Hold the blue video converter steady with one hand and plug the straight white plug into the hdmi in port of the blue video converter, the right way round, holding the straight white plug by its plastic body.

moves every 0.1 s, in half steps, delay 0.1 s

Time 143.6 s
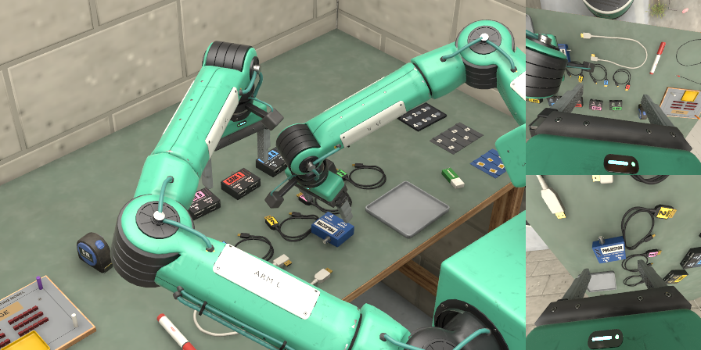C539 R525787575528591530427500568089e594701582 L480738546500600500421500439110e457696457

hold
hold
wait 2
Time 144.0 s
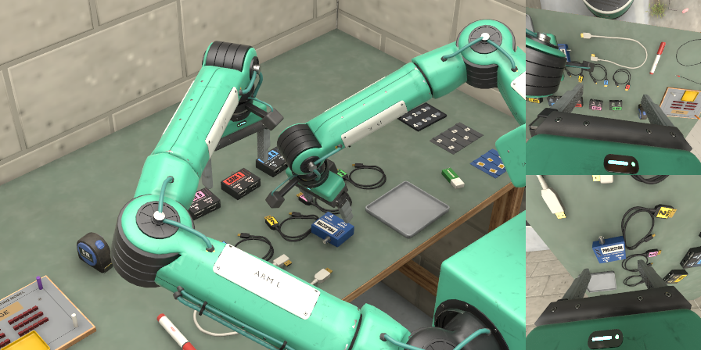C539 R525787575528591530427500568089e594701582 L479738546500600500421500439110e457696457

hold
R504496500
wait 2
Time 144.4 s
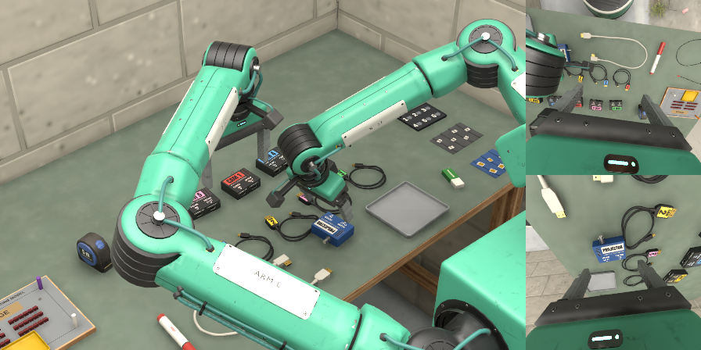C539 R525786575528591530427500568089e594701582 L480738546500600500421500439110e457696457

R504502498
R504512500
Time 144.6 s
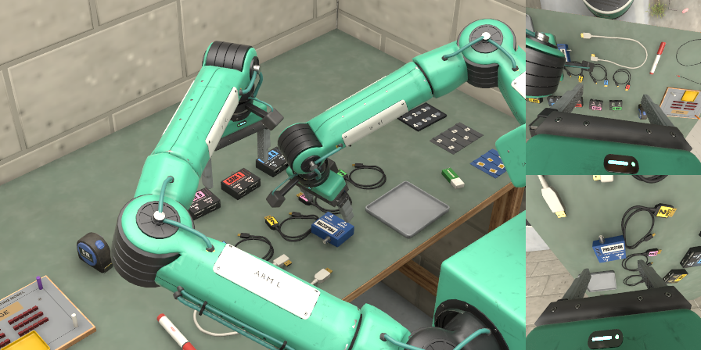C539 R525786575528591530427500568089e594701582 L480738546500600500421500439110e457696458

R508524502498500501500
R511538503
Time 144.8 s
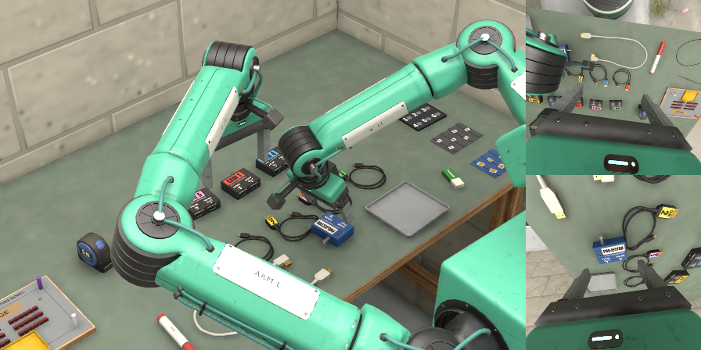C539 R525789575528591529427500568089e594703583 L479738546500600500421500439110e457696458

R514550504497500499500
R512548505
